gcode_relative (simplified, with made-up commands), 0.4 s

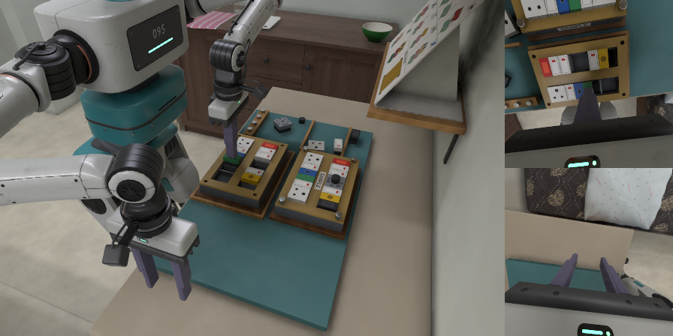R 408 -427 101, 0 0 -100, -100 -3 0, 56. L 341 -32 98, 0 0 -100, 3 -100 0, 0. Base. Camera 683 -689 658, -30 71 -64, 92 39 0

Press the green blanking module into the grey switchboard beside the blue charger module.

T2 G91 G1 X-0.5 Y0.7 Z-13.2 A0.1 B-0.5 C0.0 S0.3
